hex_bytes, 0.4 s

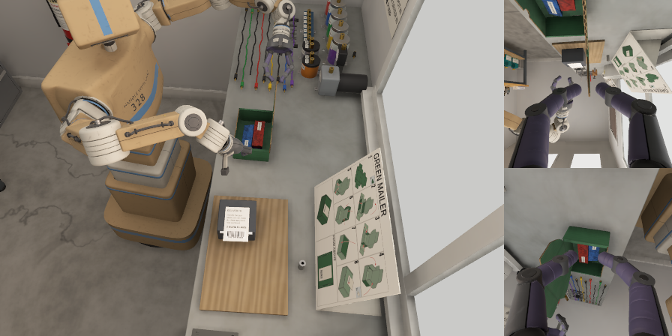R -34 908 641, 23 89 40, -97 19 13, 25, tips 0 -21 146, 0 21 146. L 100 859 926, -9 50 -86, 99 0 -11, 18, tips 0 18 146, 0 -16 146. Base. Camera 1101, 1 84 54, 100 -2 0

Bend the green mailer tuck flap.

8048007FF800800800CC380080080080080080080480A904800800800F0F8007A77FF8008467FB800800800
